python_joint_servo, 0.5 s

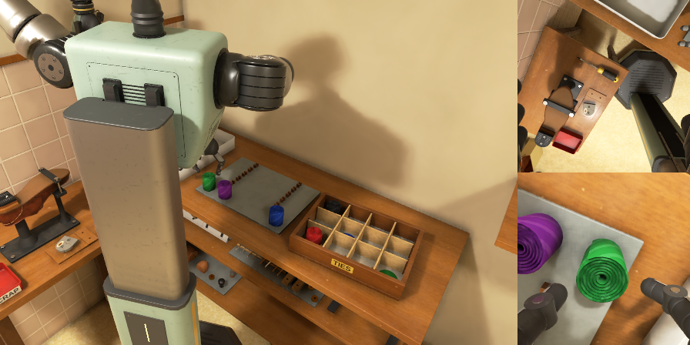R joints 75 3 -111 84 -67 -13 78, 436 31 95, 0 -2 -100, -6 100 -2, 61, tips 0 -40 145, 23 103 129, 0 39 147, -23 103 129. L joints -1 129 16 129 -73 38 -129, 373 374 506, 0 0 -100, 0 -100 0, 126, tips 0 76 145, 23 -74 147, 0 -74 147, -23 -74 147. Torso joints 928. Base. Camera -703 -396 951, 80 16 -58, 22 -97 4
right.servo_j([1.308, 0.046, -1.942, 1.458, -1.175, -0.227, 1.362])
right.gripper.move(0.061)
right.move_thumb(0.000, -0.040, 0.145)
right.move_index(0.023, 0.103, 0.129)
right.move_middle(0.000, 0.039, 0.147)
right.move_ring(-0.023, 0.103, 0.129)
left.servo_j([-0.009, 2.251, 0.282, 2.246, -1.271, 0.669, -2.257])
left.gripper.move(0.126)
left.move_thumb(0.000, 0.076, 0.145)
left.move_index(0.023, -0.074, 0.147)
left.move_middle(0.000, -0.074, 0.147)
left.move_ring(-0.023, -0.074, 0.147)
torso.move(0.928)
base.move(0.000, 0.000, 0.000)

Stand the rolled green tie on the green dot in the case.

right.servo_j([1.270, 0.033, -1.965, 1.403, -1.138, -0.241, 1.323])
right.gripper.move(0.066)
right.move_thumb(0.000, -0.043, 0.145)
right.move_middle(0.000, 0.041, 0.147)
